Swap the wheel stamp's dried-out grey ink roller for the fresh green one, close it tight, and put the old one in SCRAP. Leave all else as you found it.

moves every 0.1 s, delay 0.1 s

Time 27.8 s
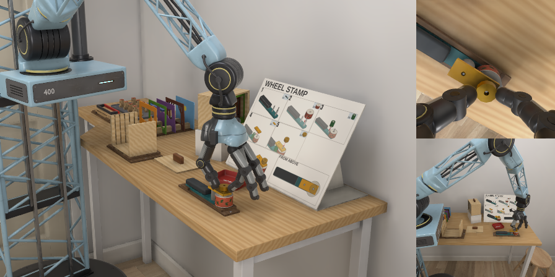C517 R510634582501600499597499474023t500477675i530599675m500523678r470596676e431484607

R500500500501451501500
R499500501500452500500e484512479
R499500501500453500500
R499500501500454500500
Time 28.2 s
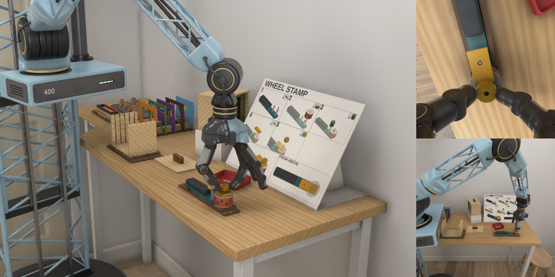C517 R510634582500600499589500546023t500477675i530599675m500523678r470595676e424489599

R500501502500454500500
R499500502500462501500t500504499m500493498
R499500501500480501500t500501500m500499500
R499500501501503500500t500500499m500501500
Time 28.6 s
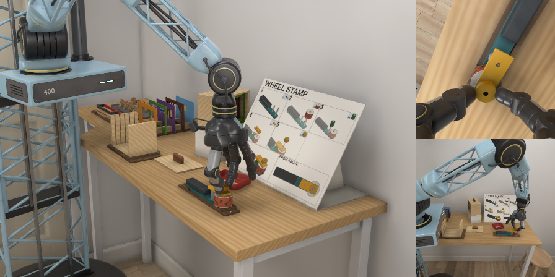C517 R510634582500600499546501589023t500476676i530599675m500522678r470595676e421493594

R499499501501526500500m500501500e505494507
R499497501500542500500t500500499m500502500
R500496501500547500500t500499500
R500496501500548500500t500497500m500504499e512487517
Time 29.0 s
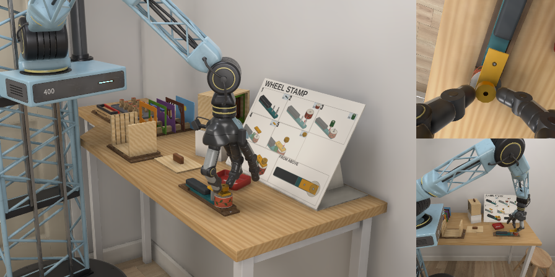C517 R510633582500600499579500561026t500475675i530599675m500524678r470595676e424488599

R499497499500548500500t500496501m500503500e512489517
R499499499500549500500i500510494r500512494
R500500501500549500500i500518489r500520489
R500500501500549500500i500519487r500520488
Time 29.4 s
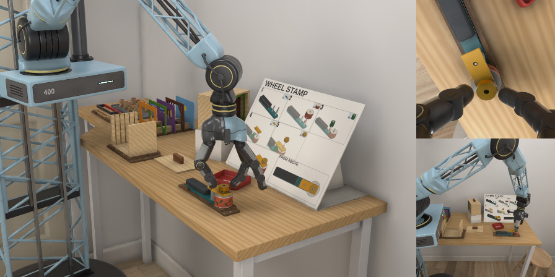C517 R510633582500600500600500492032t500472676i530604672m500527678r470601673e430483607

R500499500500549500500t500499500r500516489e514492518
R500500500500549500500i500509492r500511491
R500500500499548500500i500506495r500508494
R501500501499549500500
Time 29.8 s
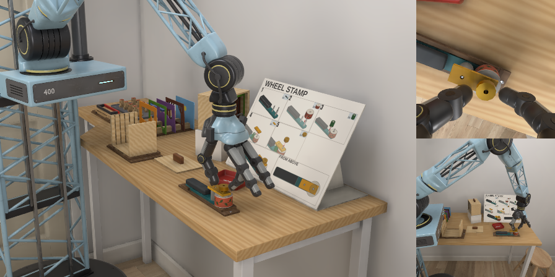C517 R509633582500600500567500426033t500471676i530621660m500527678r470621660e437480616

R501501501500550500500i500502498
R500503500500551500500r500501499e515498517
R499503500500551500500
R499503501500551500500t500503500i500501499m500497500
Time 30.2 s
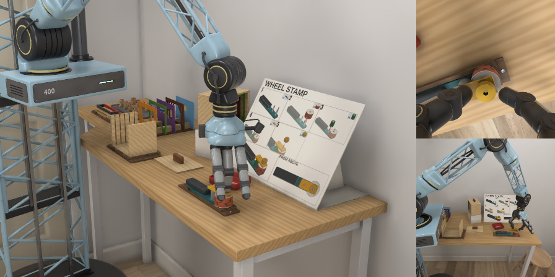C517 R510633582500600500496500400033t500471676i530624658m500527678r470624657e444479624

R500502501499550500500t500505500m500495500
R500502500499547500500t500505500m500495500
R500501500499529500500t500505500m500495500
R500500500500510500500t500503499i500499501m500496499r500499501
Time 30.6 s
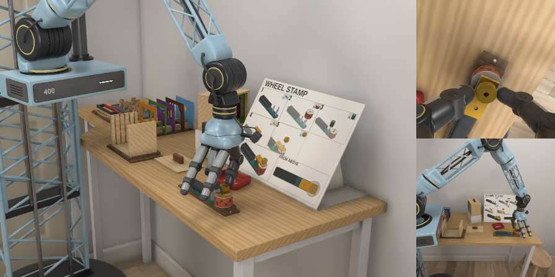C517 R510634582500600500431500428025t500475676i530625657m500523678r470624657e451479632

Rt500505498i500495505m500492497r500494505
Rt500507497i500493506m500488495r500493506
R500500500500495500500i500493506r500492506
R500500500500477500500t500507498i500492506m500488496r500492506
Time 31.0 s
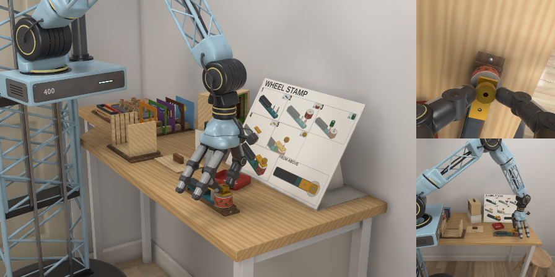C517 R510635582500600500429500429022t500476675i530619662m500522678r470619662e451480632

R500499500500458500500i500492506r500492506
R499499500500450500500i500492506r500492505e483500479
R499499500500448500500i500492505r500492505
R500499500500448500500i500492505r500492505
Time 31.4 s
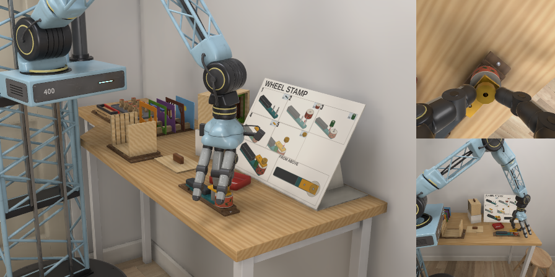C517 R510634582500600499484499401022t500476675i530611668m500522678r470609669e444480624

R500499501500449500500r500492505
R500500500501449500500i500494504r500492505
R499500500501449501500e482506476
R499500500500449500500
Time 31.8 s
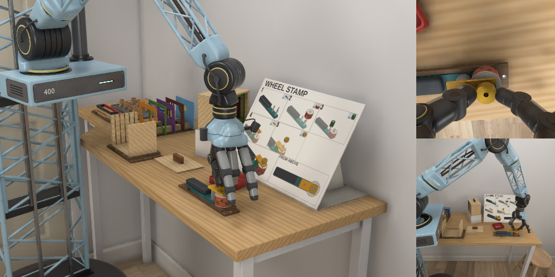C517 R510634582500600499559500419022t500477675i530603673m500522678r470600674e437482615

R499499501500450500500i500500499
R499499501500451500500
R499500501501451501500i500501499
R499500501501451501500i500496502e483512478
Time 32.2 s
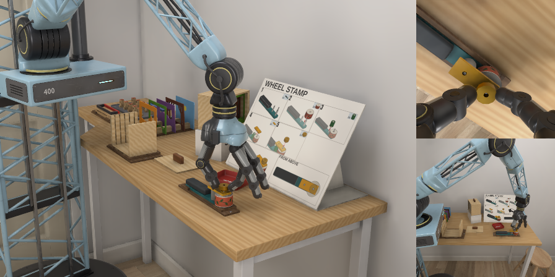C517 R510634582500600499598500482022t500477675i530601673m500522678r470598675e431484606

R499500501501452500500
R499500501500453500500
R499500501500453500500
R499501501500454501500i500498501
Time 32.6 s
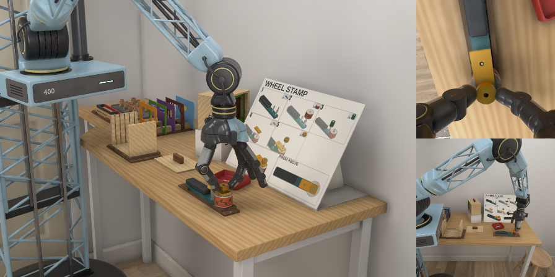C517 R510634582500600499585500553022t500477675i530597675m500522678r470598675e424489598

R499501501500456501500t500506498m500489497e486514483
R499500501501469500500t500503499i500499500m500495499
Rt500501500i500501500m500501500
R500499501500513500500t500500499
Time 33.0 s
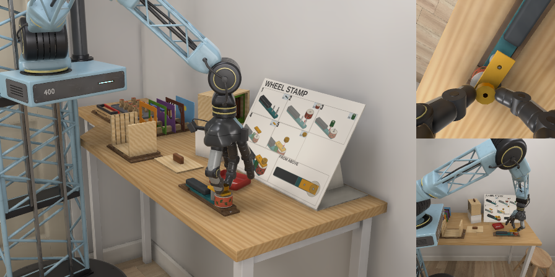C517 R510634582500600500545500589023t500476676i530596676m500522678r470598675e419493593

R500498502500534500500t500499500m500501500
R500496502500545500500m500501500
R499496500500548500500t500498500m500502500
R500496499500547500500t500497500m500504500
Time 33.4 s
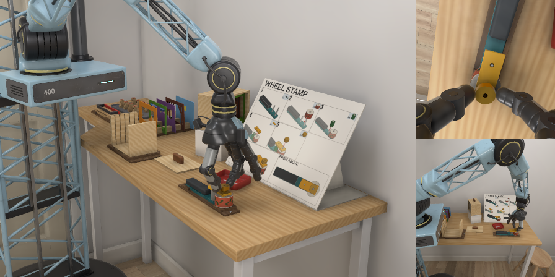C517 R510633583500600499583500556026t500474676i530598676m500524678r470598675e424488600

R500498499500547500500t500497500i500506496m500503500r500506497
R500499499500547500500i500511493r500511494e513490516
R499500500500547500500t500498500i500518489r500514491
R500499500500548500500i500516489r500512492
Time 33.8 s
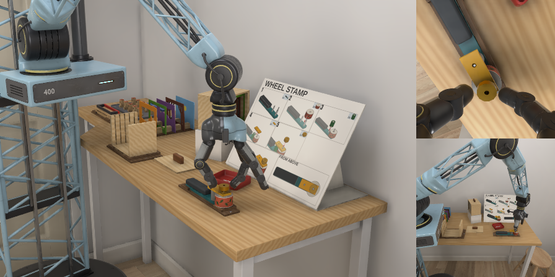C517 R510633582500600500599500487032t500472676i530605671m500527678r470606672e431483608

R500499501500549500500i500514490r500511492
R501500502500549500500i500505495r500512490e515494519
R500500501500549500500i500509492r500509492
R500500500499549500500i500505496r500506494
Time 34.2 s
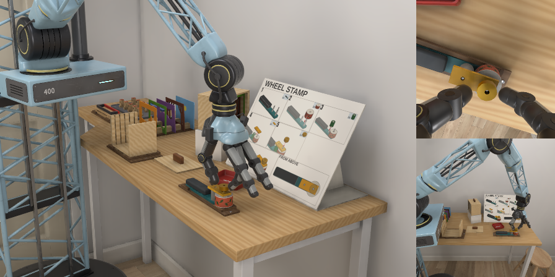C517 R510633582500600500563500423033t500470676i530618663m500527678r470620661e437480616

R500501500499550500500i500508493
R500503500500551500500i500505496r500502499
R500503500500551500500e515500517
R500503500500551500500t500503500m500496500
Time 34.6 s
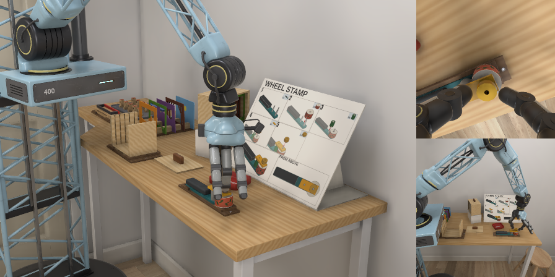C517 R510633582500600500491500400033t500470676i530624657m500527678r470625656e445479625

R500502501499551500500t500505500m500495500
R501501500499543500500m500495500
R501500500500522500500t500505500m500495500
R500500500500506500500t500501500m500496499
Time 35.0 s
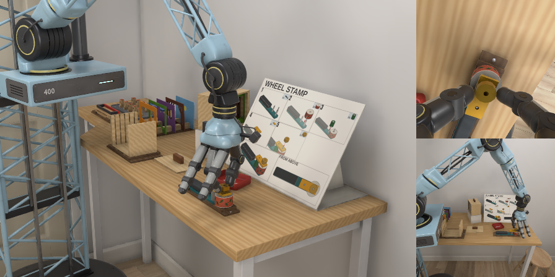C517 R510634582500600500430500429026t500474676i530623659m500524679r470625657e450479631

Rt500503498i500499501m500492497r500497502
Rt500506498i500494505m500490496r500492506
Ri500491507r500493506
R500500500500498500500t500507498i500491507m500490497r500492506
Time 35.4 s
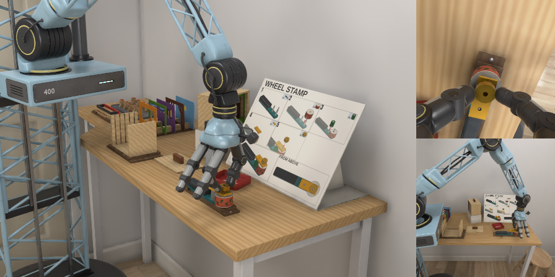C517 R510634582500600500429500430023t500475675i530620662m500522678r470619661e450479632

R500500500500482500500i500492506r500492506
R500500500500462500500t500507498i500492505m500489497r500492506
R499500499500451500500t500507498i500493505r500492505
R499500500501448500500i500494504m500488496r500492505e482502476
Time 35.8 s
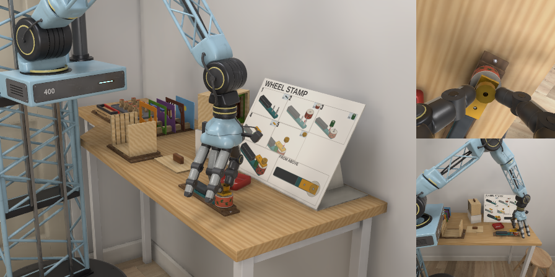C517 R510634582500600499460499408023t500476675i530609669m500522678r470611668e446479627

R500500501501448500500i500495503r500492505
R500500500500449500500i500499501r500492504
R500500500500449500500i500499500
R500500501501449500500e482506476
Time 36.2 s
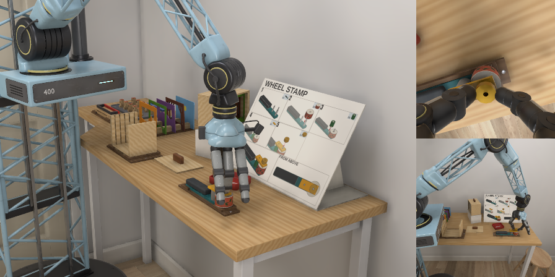C517 R510634582500600499538499407023t500476675i530605672m500522678r470600674e439481618

R499500500501449500500r500496502
R499500500500450500500i500497502r500496502
R500500501500451500500i500495502
R500500501501451501500e483510478
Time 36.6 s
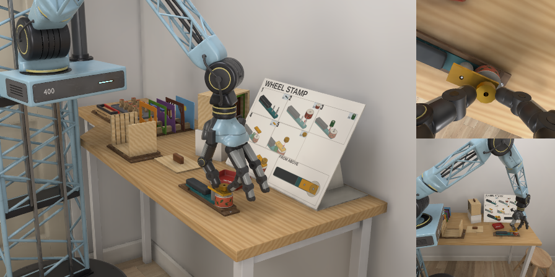C517 R510634582500600499592499460023t500476675i530603673m500522678r470596676e432483609

R499500501501451500500
R499500501500452500500i500496501
R499500502500452500500
R499500502500453500500
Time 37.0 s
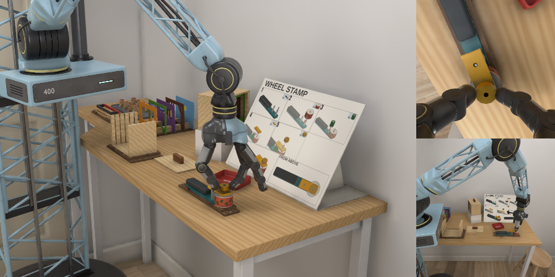C517 R510634582500600499594500533023t500476675i530596675m500522678r470595676e426488600

R499501501500454500500e485514482
R499500501500455501500
R499500501501466501500t500504499m500494498
R499500502501484500500t500501500m500501500
